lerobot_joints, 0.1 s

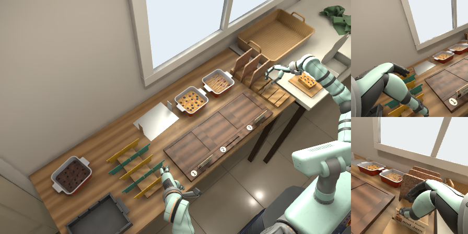R joints 69 84 -23 79 129 -76 39, 652 -365 114, 4 56 -83, 99 5 9, 24, tips 12 21 104, 18 58 106, 3 57 105. L joints 31 99 30 94 136 -89 54, 531 391 233, 16 -45 -88, -98 0 -17, 81, tips 13 10 103, 18 -89 104, 3 -89 105. Torso joints 88. Base. Camera 256 610 1217, 41 -34 -85, -64 -77 0
{"right_j1.pos": 69.1, "right_j2.pos": 83.9, "right_j3.pos": -22.5, "right_j4.pos": 79.3, "right_j5.pos": 128.7, "right_j6.pos": -75.7, "right_j7.pos": 39.2, "right_grip.pos": 30, "right_thumb_x.pos": 12.4, "right_thumb_y.pos": 21.1, "right_thumb_z.pos": 104.3, "right_index_x.pos": 18.1, "right_index_y.pos": 57.6, "right_index_z.pos": 105.6, "right_middle_x.pos": 3.1, "right_middle_y.pos": 57.3, "right_middle_z.pos": 105.3, "left_j1.pos": 31.3, "left_j2.pos": 99.3, "left_j3.pos": 29.8, "left_j4.pos": 94.3, "left_j5.pos": 135.7, "left_j6.pos": -88.8, "left_j7.pos": 54.1, "left_grip.pos": 100, "left_thumb_x.pos": 12.7, "left_thumb_y.pos": 10.3, "left_thumb_z.pos": 103.3, "left_index_x.pos": 17.8, "left_index_y.pos": -89.0, "left_index_z.pos": 104.3, "left_middle_x.pos": 3.4, "left_middle_y.pos": -89.5, "left_middle_z.pos": 105.3, "t1.pos": 88.4, "forward.pos": 0.0, "left.pos": 0.0, "turn_left.pos": 0.0}

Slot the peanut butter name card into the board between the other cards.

{"right_j1.pos": 68.2, "right_j2.pos": 83.2, "right_j3.pos": -21.8, "right_j4.pos": 75.1, "right_j5.pos": 130.1, "right_j6.pos": -77.0, "right_j7.pos": 35.0, "right_grip.pos": 30, "right_thumb_x.pos": 12.4, "right_thumb_y.pos": 20.9, "right_thumb_z.pos": 104.3, "right_index_x.pos": 18.1, "right_index_y.pos": 57.7, "right_index_z.pos": 105.6, "right_middle_x.pos": 3.1, "right_middle_y.pos": 57.0, "right_middle_z.pos": 105.2, "left_j1.pos": 31.3, "left_j2.pos": 99.3, "left_j3.pos": 29.9, "left_j4.pos": 94.3, "left_j5.pos": 135.8, "left_j6.pos": -88.9, "left_j7.pos": 54.2, "left_grip.pos": 100, "left_thumb_x.pos": 12.7, "left_thumb_y.pos": 10.2, "left_thumb_z.pos": 103.3, "left_index_x.pos": 17.8, "left_index_y.pos": -89.0, "left_index_z.pos": 104.3, "left_middle_x.pos": 3.4, "left_middle_y.pos": -89.4, "left_middle_z.pos": 105.3, "t1.pos": 88.3, "forward.pos": -0.1, "left.pos": 0.0, "turn_left.pos": 0.0}
